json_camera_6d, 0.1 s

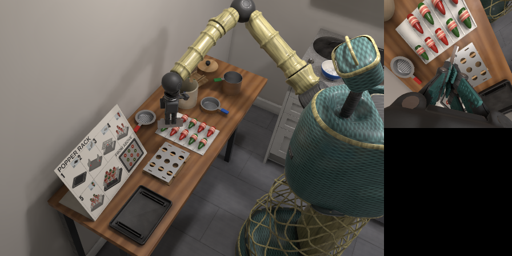R -100 -36 1748, -7 67 74, 15 74 -66, 2. Base. Camera 1464, 6 -67 -74
{"arm": {"position": [-0.100, -0.036, 1.748], "rotation": [0.987, -0.066, 0.148, 0.148, 0.738, -0.659], "gripper": 0.002}, "base": [0.000, 0.000, 0.000]}

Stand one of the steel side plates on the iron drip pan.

{"arm": {"position": [-0.117, 0.002, 1.714], "rotation": [0.995, -0.005, 0.099, 0.071, 0.735, -0.674], "gripper": 0.000}, "base": [0.000, 0.000, 0.000]}
